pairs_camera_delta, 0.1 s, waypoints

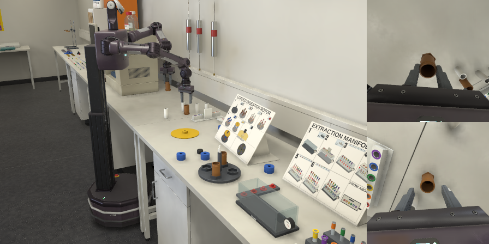R 23 -152 2673, 2 95 31, -84 -15 52, 62. L -123 -314 2851, 2 95 32, 93 9 -35, 36. Base. Camera 810, -2 -95 -32

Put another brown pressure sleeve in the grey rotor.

R: position x=+0 y=+3 z=+0 rotation rx=+0.1 ry=+0.0 rz=-0.1 | L: position x=+0 y=+0 z=-1 rotation rx=+0.1 ry=+0.0 rz=-0.2 grip=-10 | base forward=+0 left=+0 turn_left=+0.0
